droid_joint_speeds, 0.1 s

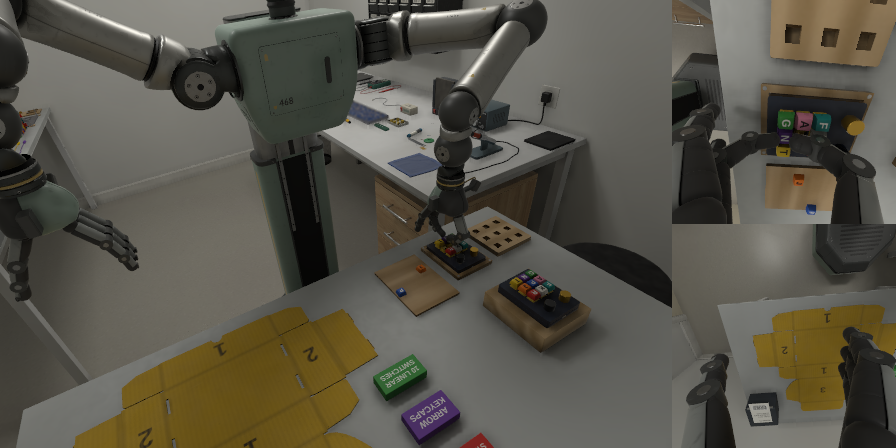R joints -7 126 -1 105 -70 32 23, 420 -525 263, 0 0 -100, 0 100 0, 126, tips 0 -75 145, 23 74 147, 0 74 147, -23 74 147. L joints 99 38 -118 116 -66 -4 -13, 447 181 34, 0 0 -100, 100 2 0, 9, tips 0 15 130, 23 -78 145, 0 -12 131, -23 -78 145. Torso joints 714. Base. Camera 998 -339 603, -76 33 -56, 46 88 -10

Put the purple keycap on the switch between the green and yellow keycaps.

[0.00, 0.00, 0.00, 0.00, 0.00, 0.00, 0.00, 0.00, 0.000, 0.000, 0.000, 0.000, 0.000, 0.000, 0.000, 0.000, 0.000, 0.000, 0.000, 0.000, 0.00, 0.00, 0.00, 0.00, 0.00, 0.00, 0.00, 1.00, 0.000, 0.025, 0.023, 0.000, 0.000, 0.000, 0.000, -0.057, 0.033, 0.000, 0.000, 0.000, 0.000, 0.000, 0.000, 0.00]
